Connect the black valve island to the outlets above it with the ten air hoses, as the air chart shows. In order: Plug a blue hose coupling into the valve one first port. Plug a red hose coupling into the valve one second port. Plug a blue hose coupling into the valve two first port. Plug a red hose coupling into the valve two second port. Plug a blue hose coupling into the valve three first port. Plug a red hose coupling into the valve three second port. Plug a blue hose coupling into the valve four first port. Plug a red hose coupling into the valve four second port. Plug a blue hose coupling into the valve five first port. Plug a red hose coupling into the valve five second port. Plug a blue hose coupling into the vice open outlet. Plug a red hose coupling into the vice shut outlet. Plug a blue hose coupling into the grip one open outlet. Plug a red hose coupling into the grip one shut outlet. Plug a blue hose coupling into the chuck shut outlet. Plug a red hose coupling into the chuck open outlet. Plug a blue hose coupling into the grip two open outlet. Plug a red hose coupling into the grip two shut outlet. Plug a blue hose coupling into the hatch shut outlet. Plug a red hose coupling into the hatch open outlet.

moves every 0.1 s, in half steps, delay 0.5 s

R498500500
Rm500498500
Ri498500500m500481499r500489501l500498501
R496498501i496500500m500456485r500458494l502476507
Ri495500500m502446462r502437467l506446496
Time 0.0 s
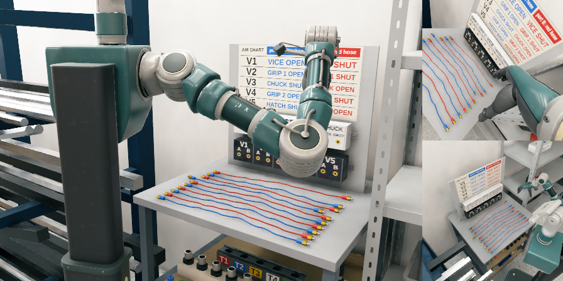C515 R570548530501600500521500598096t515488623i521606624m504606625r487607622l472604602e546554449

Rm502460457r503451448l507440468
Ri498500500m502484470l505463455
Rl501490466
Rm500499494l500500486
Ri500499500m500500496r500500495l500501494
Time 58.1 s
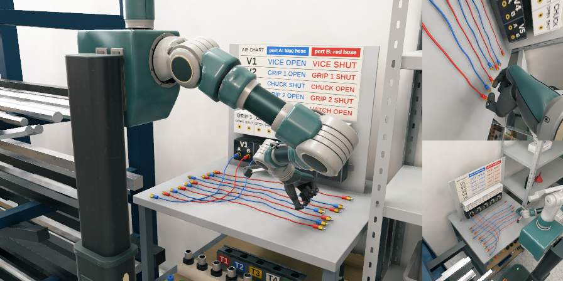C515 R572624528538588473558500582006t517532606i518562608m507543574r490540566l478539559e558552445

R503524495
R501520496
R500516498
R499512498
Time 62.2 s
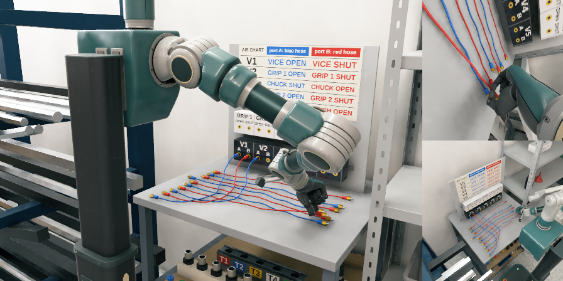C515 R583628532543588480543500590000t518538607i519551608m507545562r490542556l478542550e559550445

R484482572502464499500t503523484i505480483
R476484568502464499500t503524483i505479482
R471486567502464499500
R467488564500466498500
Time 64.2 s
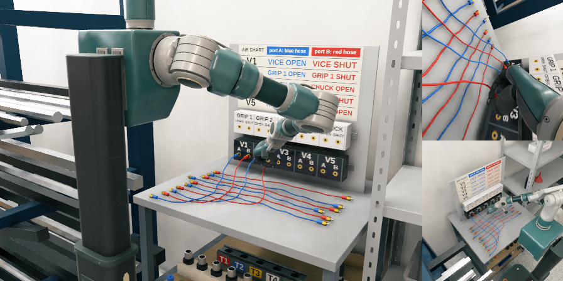C515 R553617610532586539423500564000t518538607i519551609m507545562r490543555l477542550e566545502

Rt501512493i503488492m500500499
hold
hold
Rm500500501
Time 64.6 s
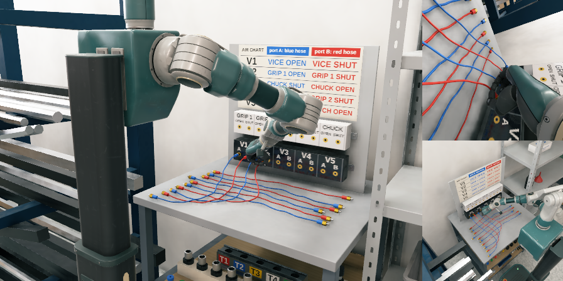C515 R548620621530586541419500559000t519538607i519551609m507545563r490543555l478542551e560549512

R496498499
hold
hold
hold
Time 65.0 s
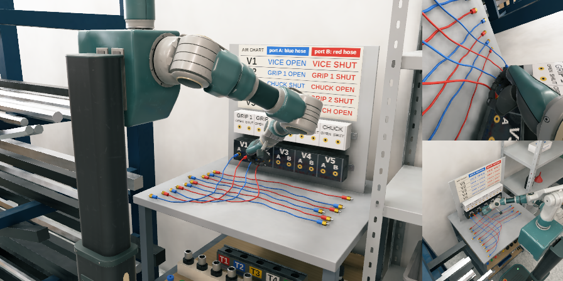C515 R548620621530586541419500559000t518538607i519551609m507545562r490543555l478542551e560549512

hold
hold
hold
hold
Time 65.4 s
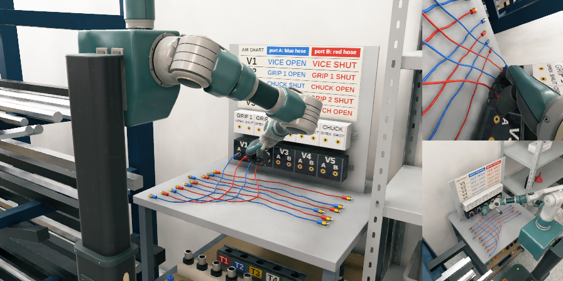C515 R548620621530586541419500559000t518538607i519551609m507545563r490543555l478542551e560549512

hold
hold
hold
hold
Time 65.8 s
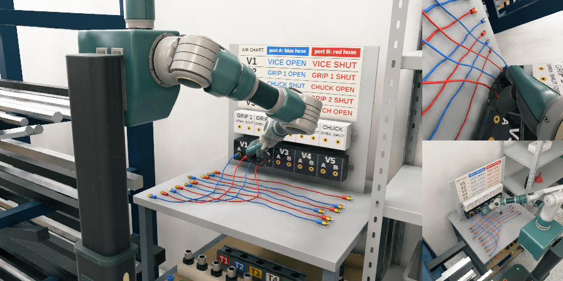C515 R548620621530586541419500559000t518538607i519551609m507545563r490543555l478542551e560549512

hold
hold
hold
hold
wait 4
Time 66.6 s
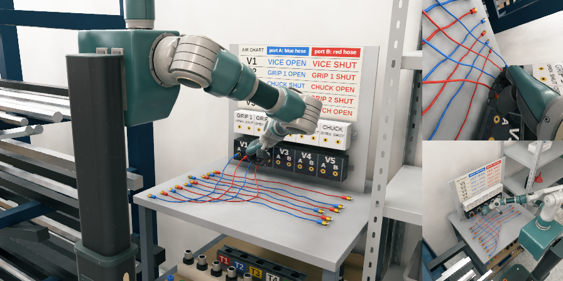C515 R548620621530586541419500559000t518538607i519551609m507545563r490543555l478542551e560549512

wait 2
R505498514498496501500
R512500526495490503500
R509500521495492503500
R504500509
R503496505
R503496505
